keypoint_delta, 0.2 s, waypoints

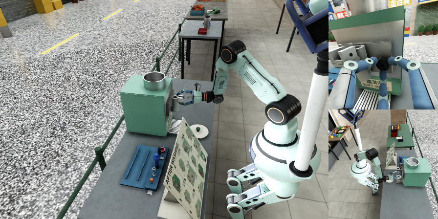R 63 765 1159, -100 0 0, 0 59 81, 28, tips 0 -24 146, 19 10 145, -19 10 145. Base. Camera 1714, -2 59 80, 100 4 0

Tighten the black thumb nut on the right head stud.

R497501500501511488500488510t500497500i501502501m498501500
